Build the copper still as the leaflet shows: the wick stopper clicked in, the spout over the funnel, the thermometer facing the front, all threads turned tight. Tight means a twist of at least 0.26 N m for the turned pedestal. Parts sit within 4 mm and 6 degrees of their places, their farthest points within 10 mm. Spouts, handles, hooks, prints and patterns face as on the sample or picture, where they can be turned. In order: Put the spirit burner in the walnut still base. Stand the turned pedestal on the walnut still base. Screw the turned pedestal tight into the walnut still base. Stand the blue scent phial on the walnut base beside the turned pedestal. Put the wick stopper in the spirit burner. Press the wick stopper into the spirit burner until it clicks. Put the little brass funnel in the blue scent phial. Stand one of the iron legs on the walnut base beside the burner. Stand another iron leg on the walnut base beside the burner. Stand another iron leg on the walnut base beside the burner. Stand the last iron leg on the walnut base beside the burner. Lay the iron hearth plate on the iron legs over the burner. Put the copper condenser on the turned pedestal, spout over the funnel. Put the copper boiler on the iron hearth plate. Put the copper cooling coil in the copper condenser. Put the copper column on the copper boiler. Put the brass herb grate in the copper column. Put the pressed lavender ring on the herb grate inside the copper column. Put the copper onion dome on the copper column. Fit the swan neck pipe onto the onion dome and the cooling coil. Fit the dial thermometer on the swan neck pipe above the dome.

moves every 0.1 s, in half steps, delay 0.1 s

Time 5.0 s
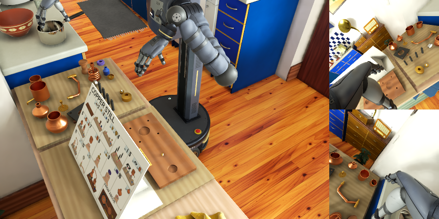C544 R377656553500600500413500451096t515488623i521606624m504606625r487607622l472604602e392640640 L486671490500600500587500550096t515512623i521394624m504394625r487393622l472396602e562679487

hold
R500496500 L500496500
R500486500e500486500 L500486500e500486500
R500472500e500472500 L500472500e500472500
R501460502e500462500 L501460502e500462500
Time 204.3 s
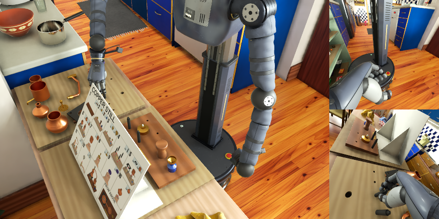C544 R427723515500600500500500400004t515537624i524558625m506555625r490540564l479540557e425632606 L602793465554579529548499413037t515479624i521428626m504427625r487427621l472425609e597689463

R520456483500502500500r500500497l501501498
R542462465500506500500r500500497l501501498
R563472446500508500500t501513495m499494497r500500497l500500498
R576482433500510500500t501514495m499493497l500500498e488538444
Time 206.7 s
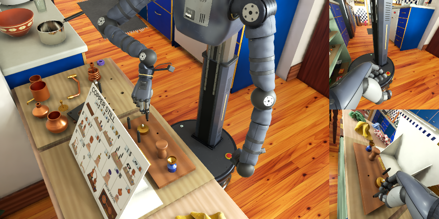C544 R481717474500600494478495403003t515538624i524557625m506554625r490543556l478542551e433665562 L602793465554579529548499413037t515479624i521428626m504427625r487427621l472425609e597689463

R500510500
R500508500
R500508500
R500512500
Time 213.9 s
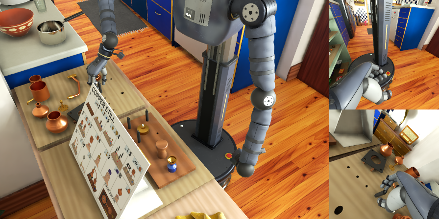C544 R421723525499600500429500430025t515527624i524567626m506567625r490540566l479539560e429635612 L602793465554579529548499413037t515479624i521428626m504427625r487427621l472425609e597689463

Rt500504500i500494500m500495500
Rt500504500i500494500m500495500
Rt500504500i500494500m500495500
Rt500504500i500494500m500495500
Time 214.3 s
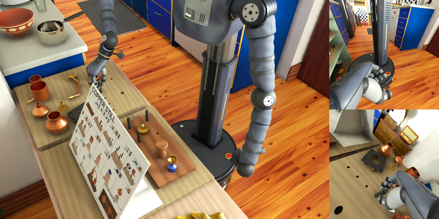C544 R421723525499600500429500430011t515533624i524559626m506560625r490540566l479539560e429635612 L602793465554579529548499413037t515479624i521428626m504427625r487427621l472425609e597689463

Rt500504500i500493500m500495500
Rt500501499i500497499m500499499
Rt501508497i499496498m500497498r500500499l500500499
Rt502516494i498494496m500494496r500500497l500500497
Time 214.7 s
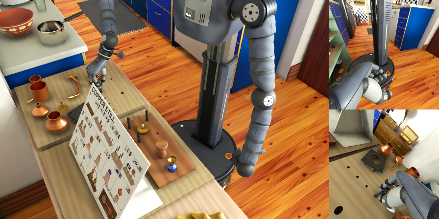C544 R421723525499600500429499430006t515534625i524554626m506556626r490540566l479539560e429635612 L602793465554579529548499413037t515479624i521428626m504427625r487427621l472425609e597689463

Rt503520493i497492496m499492496
R500496500i497491496r500500497l501501497
R500480500t502517494r500500497l501501498
R503464498m500492496l501501498
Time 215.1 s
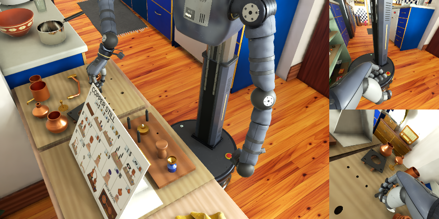C544 R421723525499600500429500430003t515537624i524554625m506556625r490540563l479540557e429635612 L602793465554579529548499413037t515479624i521428626m504427625r487427621l472425609e597689463

R516460488500498500500r500500497l500500498
R530466473500494500500
R550476451500490500500r500501497l500500498
R566482435500488500500
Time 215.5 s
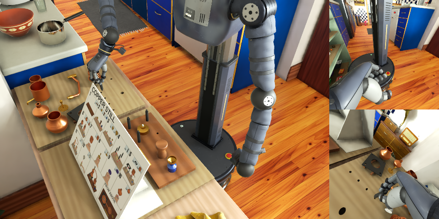C544 R425716522499600500430499429003t515537624i523554625m506555625r490540559l479540554e429634612 L602793465554579529548499413037t515479624i521428626m504427625r487427621l472425609e597689463

R571484427500488500500l500501498
R571482427500486500500
R572482426500484500500r499501499e490546425
R570480426500484500500e492542416
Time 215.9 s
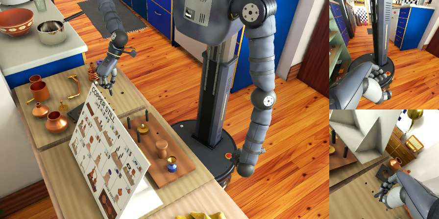C544 R439712507499600500437499422003t515537624i523554625m506555625r490541557l478541552e427644600 L602793465554579529548499413037t515479624i521428626m504427625r487427621l472425609e597689463

R568480427500484500500e495538414
R568480427499484498500r500502499
R570480426500482500500
R570480426500482500500
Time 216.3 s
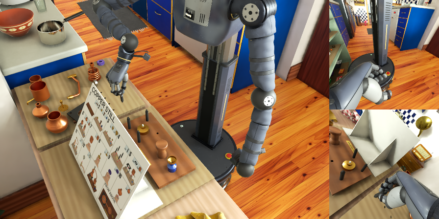C544 R454708491500600500447500415003t515537624i523554625m506555625r490542556l478541552e426653582 L602793465554579529548499413037t515479624i521428626m504427625r487427621l472425609e597689463

R570482426500482500500
R567484425500482500500e518516405
R570490426500482500500e522512405
R572496429499482498500e530510410
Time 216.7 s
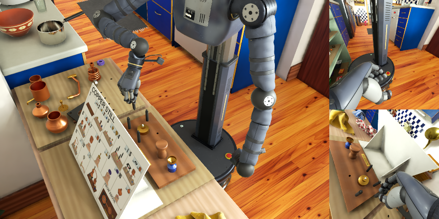C544 R468704476499600500458500409003t515537624i523554625m506555625r490543556l478541551e429659561 L602793465555579529548499413037t515479624i521428626m504427625r487427621l472425609e597689463

R572508433499484498500
R567522441500486500500
R558536456498488501500
R545542470498490501500
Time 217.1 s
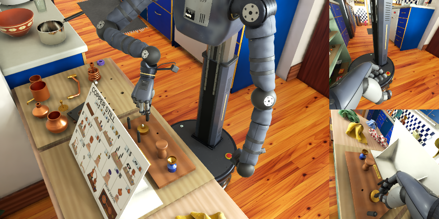C544 R485706460500600501471500404003t515537624i523554625m506555625r490543556l478541551e437662543 L602793465554579529549499413037t515479624i521428626m504427625r487427621l472425609e597689463

R533544485499492498500
R521536492499494498500t501516494
R511522498
hold
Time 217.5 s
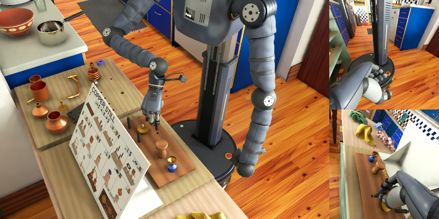C544 R493715455500600500477500403003t515537624i523554625m506555625r490543556l478541551e443667539 L602793465554579529548499413037t515479624i521428626m504427625r487427621l472425609e597689463

hold
hold
R499502503498500501500
R501506502493500504500
R501510502493500504500
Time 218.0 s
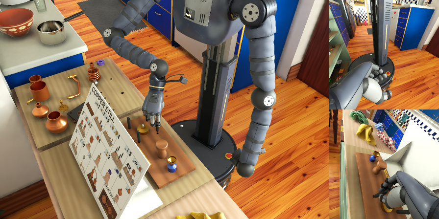C544 R493716455500600499477499403003t515537624i523554625m506556625r490543556l478541551e443667539 L602793465554579529548499413037t515479624i521428626m504427625r487427621l472425609e597689463

R501512502e500500500
R500512500
R499510498
R500510500
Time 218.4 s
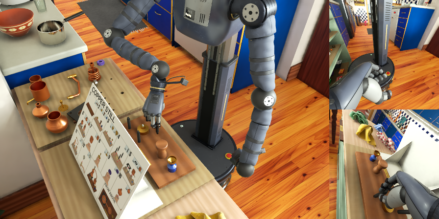C544 R493718455498600496477496403003t515537624i523554625m506556625r490543556l478541551e444668540 L602793465554579529548499413037t515479624i521428626m504427625r487427621l472425609e597689463

R499514503
R499518503
R497518502
R495518503
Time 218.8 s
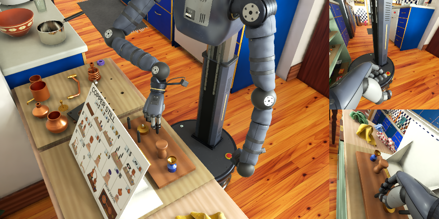C544 R493720455498600496477495403003t515537624i523554625m506555625r490543556l478541551e444669540 L602793465554579529548499413037t515479624i521428626m504427625r487427621l472425609e597689463

R496518505
R497516507
R500500500500500500500
hold
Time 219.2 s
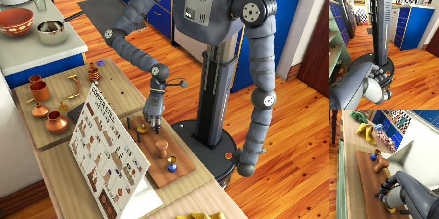C544 R493721455498600495478495403003t515537624i523554625m506556625r490543556l478541551e444669541 L602793465554579529548499413037t515479624i521428626m504427625r487427621l472425609e597689463

hold
hold
hold
hold
